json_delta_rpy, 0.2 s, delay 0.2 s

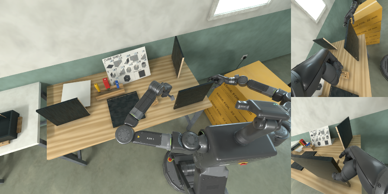R 513 -133 1006, -18 80 -57, 98 22 1, 38, tips 15 10 124, 15 83 125, 6 44 75, -10 40 66, -22 39 60. L 375 270 1122, 0 0 -100, -71 71 0, 0, tips 21 -44 80, 17 -48 125, 6 -44 74, -10 -40 67, -22 -39 59. Base. Camera -165 449 2033, 51 -3 -86, -9 -100 -2

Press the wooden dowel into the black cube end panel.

{"right": {"grip": 0.33, "thumb": {"thumb_x": 0.0, "thumb_y": 5.2, "thumb_z": 0.0}, "index": {"index_x": 0.0, "index_y": -5.2, "index_z": 0.0}}}
